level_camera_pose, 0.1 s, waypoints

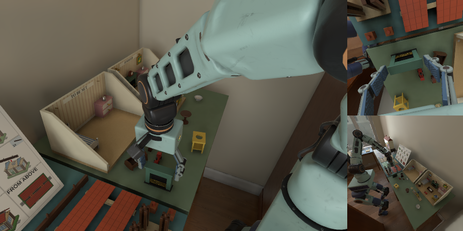R 8 482 418, 5 99 16, -95 0 32, 94. Base. Camera 557, 6 58 81, 100 -10 0
R502620355505599516405500532094 B500500500

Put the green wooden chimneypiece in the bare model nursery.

R502620355506598517405500532079
